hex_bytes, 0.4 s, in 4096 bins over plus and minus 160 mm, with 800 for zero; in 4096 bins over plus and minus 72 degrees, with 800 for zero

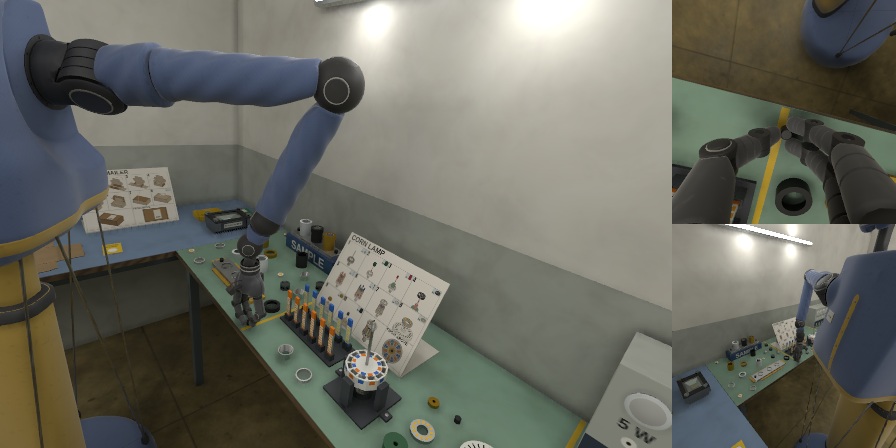R -212 703 910, 0 100 0, -78 0 63, 5, tips 0 -15 176, 15 13 178, -15 12 178. Base. Camera 730, 4 36 93, 100 -10 0

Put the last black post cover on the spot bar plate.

7269167048017F8666FFF800800800800800800800800800800800800
